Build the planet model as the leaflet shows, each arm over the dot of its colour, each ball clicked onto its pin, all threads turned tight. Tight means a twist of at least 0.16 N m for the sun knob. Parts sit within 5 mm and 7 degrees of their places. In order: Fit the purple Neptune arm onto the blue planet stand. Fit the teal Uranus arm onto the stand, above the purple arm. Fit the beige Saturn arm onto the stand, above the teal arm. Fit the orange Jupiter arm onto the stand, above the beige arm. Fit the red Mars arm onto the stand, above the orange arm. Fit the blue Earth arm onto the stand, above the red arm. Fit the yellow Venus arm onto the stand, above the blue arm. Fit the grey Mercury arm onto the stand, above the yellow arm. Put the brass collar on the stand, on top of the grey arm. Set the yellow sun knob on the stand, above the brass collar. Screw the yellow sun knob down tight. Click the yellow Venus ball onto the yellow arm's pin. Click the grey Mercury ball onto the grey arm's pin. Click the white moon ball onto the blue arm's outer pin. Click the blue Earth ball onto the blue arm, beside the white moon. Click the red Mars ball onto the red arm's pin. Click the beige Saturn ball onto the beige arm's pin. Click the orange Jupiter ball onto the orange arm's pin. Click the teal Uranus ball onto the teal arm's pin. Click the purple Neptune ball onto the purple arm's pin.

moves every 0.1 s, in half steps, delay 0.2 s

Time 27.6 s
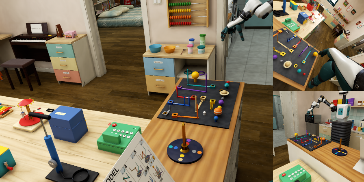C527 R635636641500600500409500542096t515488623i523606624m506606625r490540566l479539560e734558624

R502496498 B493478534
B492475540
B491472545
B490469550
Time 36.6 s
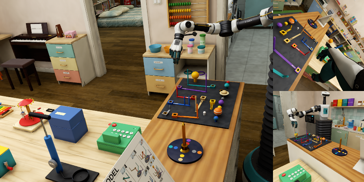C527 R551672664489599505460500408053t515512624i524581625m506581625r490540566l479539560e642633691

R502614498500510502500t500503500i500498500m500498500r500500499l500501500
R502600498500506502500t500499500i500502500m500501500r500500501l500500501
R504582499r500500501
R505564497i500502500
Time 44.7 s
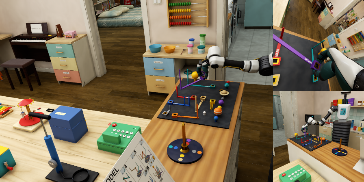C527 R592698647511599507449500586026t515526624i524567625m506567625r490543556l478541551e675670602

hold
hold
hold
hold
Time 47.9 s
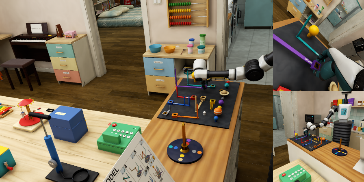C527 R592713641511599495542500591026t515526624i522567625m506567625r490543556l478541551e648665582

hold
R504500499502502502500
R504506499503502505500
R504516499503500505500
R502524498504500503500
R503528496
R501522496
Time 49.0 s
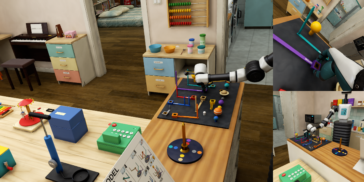C527 R592721641509600497543499590026t515526624i522567625m506567625r490543556l478541551e648666580

hold
Rt502523493i499488496m500489496
Rt500508498i500496499m500496499
R502494498t500499500i500501500m500501500
R502492498t500497500i500503500m500503500
Rt500496500i499505500m500505500
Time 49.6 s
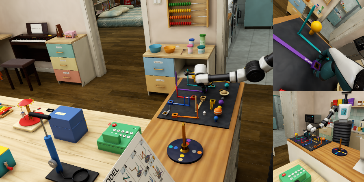C527 R592721641509600497543499590027t514525624i523567625m507567625r490543556l478541551e648666580

R503492496t500488500i500513500m500513500r500498504l500499504
R503482496t500491500i501510500m500510500r500499504l500499503
R502470498500498500500i501506500r500498507l501498506
R502456498500492500500t501499500r500500504l500500503
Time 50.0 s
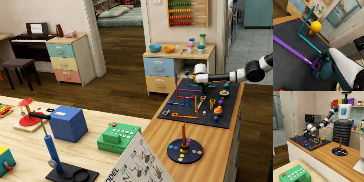C527 R592720641509600497543499590039t514519624i522574625m507574626r490542557l478541551e649666580

R502448498500484500500r500500503l500500503
R500452498500470500500t500501500r500500502l500500502
R500462498500456500500t500501500r500500502
R501472496500444500500
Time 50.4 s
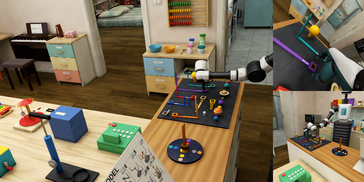C527 R592712641509600498535499594051t515513624i523580625m507580625r490541563l478540557e652668582

R501476496500442500500r500500501l501500501
R500480498500440500500r500499501
R500484498500440500500
R500486498500438500500r500499501
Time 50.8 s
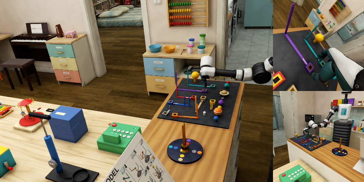C527 R592707641510600501503499600050t515514624i523580625m507580625r490541565l478540558e660672584

R500488498500438500500
R502488498500440500500
R503490496500440500500
R501492496500440500500
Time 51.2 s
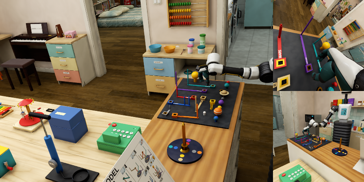C527 R592705641509599505456499590050t515514624i523580625m507580625r490540566l479540559e675674592

R500492498500440500500
R500492498500440500500
R500494498500440500500
R500496498498438500500
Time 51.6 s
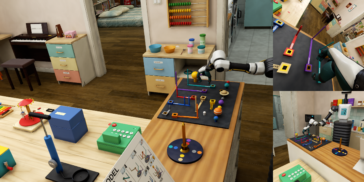C527 R592704641507599509426499567050t515514624i523580625m507580625r490540566l479540559e683672599

R500496498498440502500
R500496500500440502500
R500496500500440500500
R500498500500440500500
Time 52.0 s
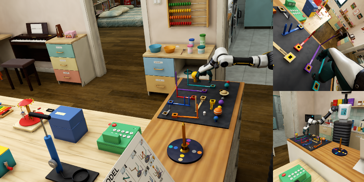C527 R591704641503599510405500531050t515514624i523580625m507580625r490540566l479540559e691664609

R500498500500438500500
R500500500500438500500
R500500500500438500500
R500502498500440500500
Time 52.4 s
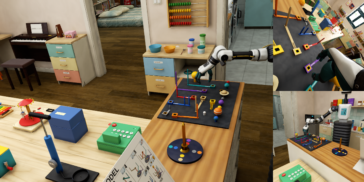C527 R591704641499599511401500488050t515514624i523580625m507580625r490540566l479540559e692657616

R500504498500440500500
R500506498500440500500
R500508498500438500500
R500510498500442500500
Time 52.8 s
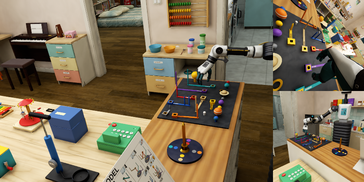C527 R591705641494599510414500449050t515514624i523580625m507580625r490540566l479540559e685654617

R498512498500446500500
R500514498502456500500
R500516498502466500500
R502516498502478500500
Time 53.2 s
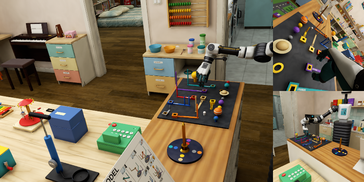C527 R591708641491599506442499419050t515514624i523580625m507580625r490540566l479540559e671653613

R503514496500486500500
hold
hold
hold
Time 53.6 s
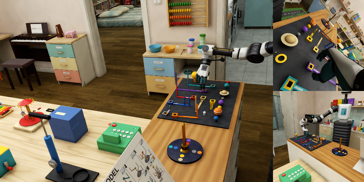C527 R590712641489599505457500409050t515514624i523580625m507580625r490540566l479540559e661651610

hold
R503496496
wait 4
R505508497t500505500i501495500m500495500
R507520495
R507530495t500505500i500495500m500495500
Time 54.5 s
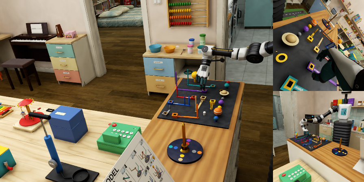C527 R590712641489599505458500409050t515514624i523580625m507580625r490540566l479540559e660651610

R505532495t500504500i500495500m500495500
R503524494t500504500i500495500m500495500
R503514496t500504500i500495500m500495500
Rt500504500i500495500m500495500
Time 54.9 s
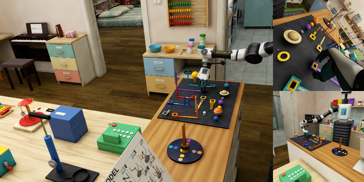C527 R591719641489599504458499409037t515520624i524572625m507573625r490540566l479540559e657651608

R503498496t500504500i500495500m500495500
Rt500504500i500495500m500494500
Rt500506499i499497499m499497499
Rt501518495i499492497m499492496r500501498l500500498
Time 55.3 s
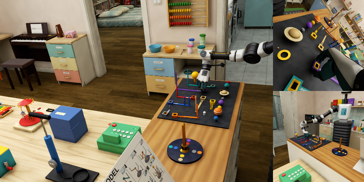C527 R591721641489599505458500409029t515523625i524568626m507568626r490540566l479540559e655650607

Rt503529490i498487496m499488494r500500497
Rt503531489i498486496m500486494r500500497l501500497
Rt503531489i498485496m499485494r500500497
Rt503530489i498484495m499485494r500500497l501501498
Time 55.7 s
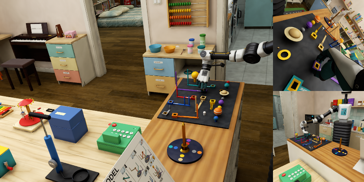C527 R591721641489599505458500409026t515526624i524567625m506567625r490540564l479540557e655650607

R505494493r500500497l500500498
Rr500500497l500500498
hold
Rr500501497l500501498
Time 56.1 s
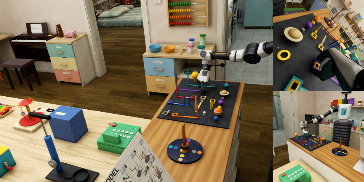C527 R591721641489599505458500409026t515526624i524567625m506567625r490540560l479540554e655650607

hold
hold
R503482494r500501499l500501499
R503464494
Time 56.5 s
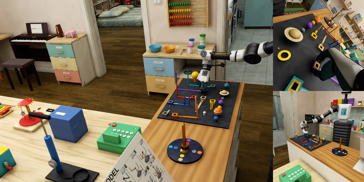C527 R591721641489599505458500409026t515526624i524567625m506567625r490541557l478541552e656651607

R501436494502502502500
R498412491502508502500r500501499l500500499
R488398477500518500500
R474392463500532500500
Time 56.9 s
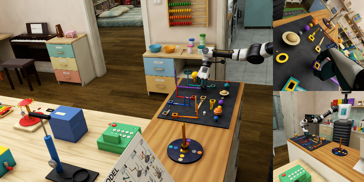C527 R591713641489599506457500410026t515526624i524567625m506567625r490542557l478542551e661652609

R459398446500546500500
R449404434498556502500
R444422429498562502500
R442436430500564500500
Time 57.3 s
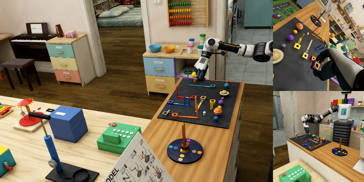C527 R583690631491599509432501427026t515526624i524567625m506567625r490542556l478542551e673653614

R440450428500564500500
R440456430500564500500
R442464430500566500500
R443468433500566500500
